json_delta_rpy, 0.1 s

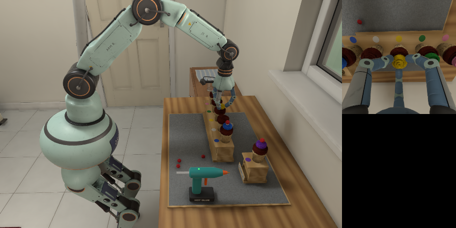R 548 42 935, -1 0 -100, 54 84 0, 32, tips 0 -23 146, 21 13 146, -21 12 146. Base. Camera 305 -843 1487, 1 83 -56, 100 -3 -3

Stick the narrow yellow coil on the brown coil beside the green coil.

{"arm": {"grip": 0.23, "thumb": {"thumb_x": 0.0, "thumb_y": -2.0, "thumb_z": 0.0}, "index": {"index_x": 2.0, "index_y": 2.0, "index_z": -0.1}, "middle": {"middle_x": -3.2, "middle_y": 1.1, "middle_z": -0.1}}}
